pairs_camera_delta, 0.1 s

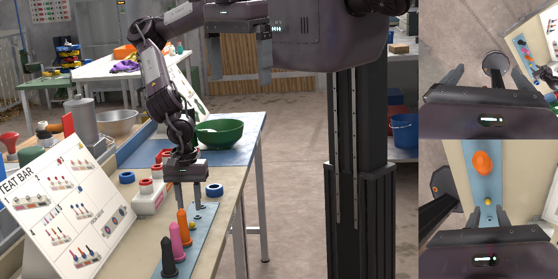R -52 173 1432, 9 96 28, -98 3 21, 36. L 52 -109 918, 9 96 28, -63 -16 76, 110. Base. Camera 639, -9 -96 -28

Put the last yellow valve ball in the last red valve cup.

R: position x=+1 y=+3 z=-1 rotation rx=-0.2 ry=+0.0 rz=-0.1 | L: position x=+0 y=+0 z=+1 | base forward=+0 left=+0 turn_left=+0.0
